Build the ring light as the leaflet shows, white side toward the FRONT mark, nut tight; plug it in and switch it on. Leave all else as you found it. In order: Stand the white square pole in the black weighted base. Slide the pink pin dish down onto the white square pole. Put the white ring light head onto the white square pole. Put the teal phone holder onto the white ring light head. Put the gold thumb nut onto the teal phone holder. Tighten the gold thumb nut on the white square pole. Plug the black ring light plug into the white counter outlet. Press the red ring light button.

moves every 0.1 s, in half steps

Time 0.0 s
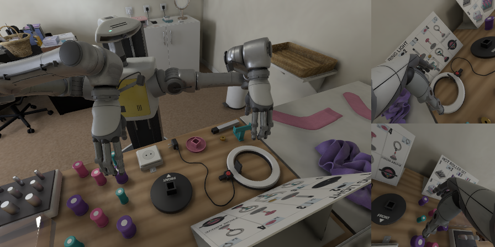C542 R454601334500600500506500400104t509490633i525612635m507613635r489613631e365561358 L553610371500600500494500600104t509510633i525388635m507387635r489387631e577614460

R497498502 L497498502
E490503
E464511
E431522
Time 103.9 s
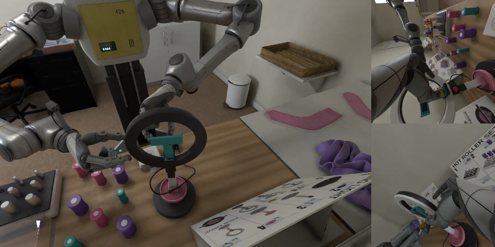C542 R460588328597508525525500403034t513518634i517589635m507547577r489544568e327569368 L479597345522551417596502527024t514477634i516421636m507453580r489456571e555544447

Rr500500504
Rt501503500i500499500r500500502 Lt500499500i500501500
R509496504500504500500t501507500i500496500 L508498503498502499500t500497500i500504500
R513496502499508502500t502510500i500492500 L519500503494504498500t501489498i501512498m500500498r500500498
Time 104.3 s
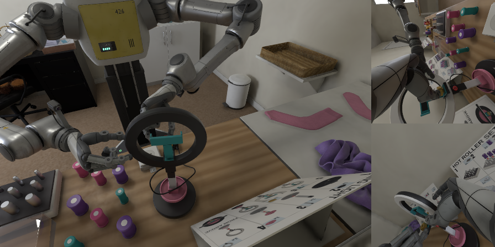C542 R462588328597509523523500403029t514521634i516587635m506547580r489544571e327571368 L480597345522550416597501526021t514476634i517423636m507453580r489456571e556544447

R512498503499508502500t501508500i500489500 L524504499491506496500t500499500i500502500m500499500r500500501
R508498503500506500500t501507500i500489500 L523508494491508496500i500497500m500500501r500500501
R503498502t501507500i500489500 L517508489491506496500i499494501
Rt501507500i500489500 L509508489492504497500
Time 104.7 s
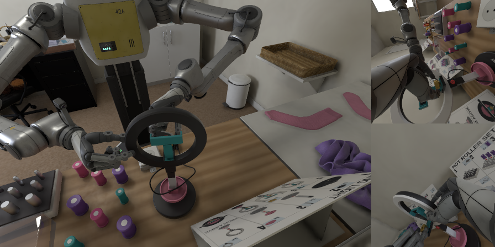C542 R463588327598509520520500402014t515530634i517573635m506547580r489544571e328582372 L485598343519544412598500522021t514475634i517423635m507453581r489456572e558551452

R499498502500502500500t500502500i500494500 L502504494
Rt501510498i502488497m500500499r500500499
Rt503529489i505471488m500500497r500500497
Rt506546475i509456474m500500496 L498498503
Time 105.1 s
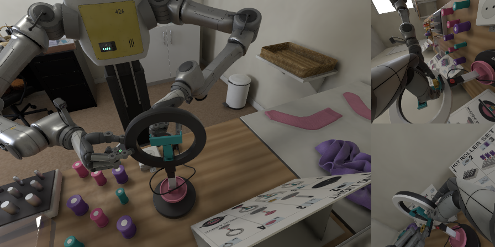C542 R463588327598510519519501402006t516535633i517567635m506547578r489544569e329583373 L485599342519543412598500521021t514475634i516423636m507453581r489456572e557553452

Rt507549470i510453469r500500497
Rt507550470i511453469m500500497r500500497
Rt507548471i511452468m500500497r500500497
Rt506545473i511449467m500500497r500500497
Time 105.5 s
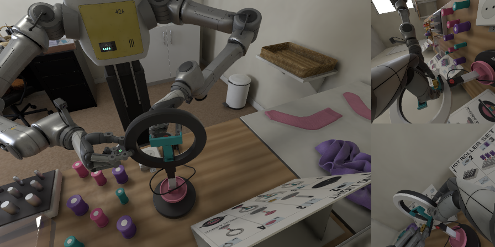C542 R463588327598510519519500402003t517539632i517570634m507547574r489544566e329584373 L485599342519543412598500521021t514475634i516423636m507453581r489456572e557553452

Rt506544473m500500497r500501497
Rt506543473m500500497r500501497
Rt506543473m500500497r500501497
Rt505543473m500501497
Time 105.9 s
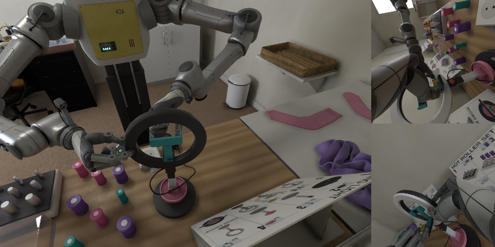C542 R463588327598510519519500402003t517539632i517571634m507547570r489545562e329584373 L485599342519543412598500521021t514475634i516423636m507453581r489456572e557553452

Rt505543473i511447466r500501498 L496498502t500499500i500501500
Rt505543474m500501498 L476498511500502500500
Rt505543474m500501499r500502499 L454498518500504500500
Rt505543474 L475498505501504498500
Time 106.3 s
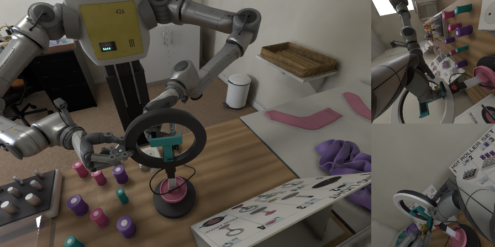C542 R463588327598510518519500402004t517540632i517571634m507548568r489546560e329584373 L479599344517543411598500519022t514477634i516424636m507453581r489456572e556553450

Rt505543474 L507498486501504498500
Rt505542474 L518498476500504500500
Rt505541474 L512498475499504502500t501498500
Rt505541475i512445466 L500500471502504501500
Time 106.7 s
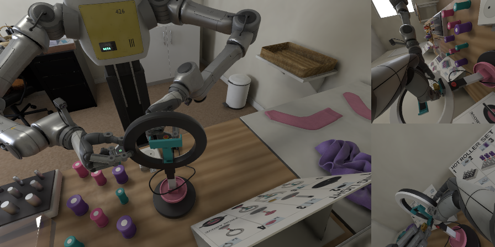C542 R463588327598510518518500402004t517541632i516572634m507549568r489547560e329584373 L482599339515543411599500517024t514479634i516424636m507453581r489456572e556554449

Rt504541475 L490498472502504501500t501495500
Rt504541475 L499498483500504500500t501493500
Rt504541475 L516498498t502491500
Rt504541475 L519496529500502500500t502492499
